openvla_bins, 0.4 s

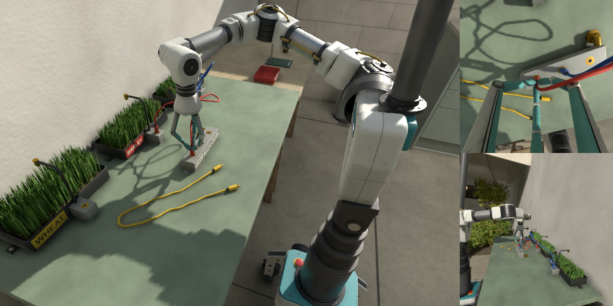R -130 -21 937, -2 77 64, 94 -21 27, 4, tips 0 -7 198, 7 5 198, -8 5 198. Base. Camera 666, 2 -76 -65

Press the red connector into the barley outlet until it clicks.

128 131 131 128 128 128 19 128 133 125 122 124 125 134 124 125 128 128 128
